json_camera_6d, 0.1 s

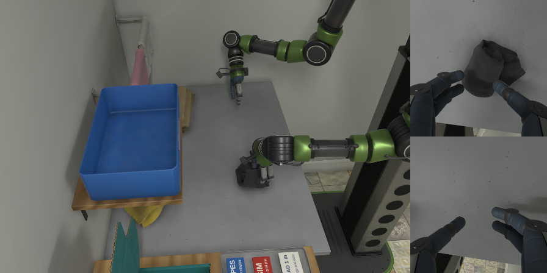R 137 -164 1489, 5 83 55, -12 -54 83, 39, tips 0 -29 145, 12 28 146, -12 28 146. L 186 124 1209, -2 63 78, -35 -73 58, 43, tips 0 31 146, 12 -30 147, -12 -29 147. Base. Camera 1001, -3 -73 -68
{"right": {"position": [0.137, -0.164, 1.489], "rotation": [-0.991, 0.113, -0.074, -0.124, -0.539, 0.833], "gripper": 0.039, "thumb": [0.000, -0.029, 0.145], "index": [0.012, 0.028, 0.146], "middle": [-0.012, 0.028, 0.146]}, "left": {"position": [0.186, 0.124, 1.209], "rotation": [-0.936, 0.259, -0.238, -0.351, -0.733, 0.582], "gripper": 0.043, "thumb": [0.000, 0.031, 0.146], "index": [0.012, -0.030, 0.147], "middle": [-0.012, -0.029, 0.147]}, "base": [0.000, 0.000, 0.000]}

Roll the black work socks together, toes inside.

{"right": {"position": [0.137, -0.165, 1.489], "rotation": [-0.991, 0.113, -0.074, -0.124, -0.539, 0.833], "gripper": 0.039, "thumb": [0.000, -0.029, 0.145], "index": [0.012, 0.028, 0.146], "middle": [-0.012, 0.028, 0.146]}, "left": {"position": [0.186, 0.126, 1.210], "rotation": [-0.944, 0.246, -0.221, -0.330, -0.746, 0.578], "gripper": 0.043, "thumb": [0.000, 0.031, 0.146], "index": [0.012, -0.030, 0.147], "middle": [-0.012, -0.029, 0.147]}, "base": [0.000, 0.000, 0.000]}
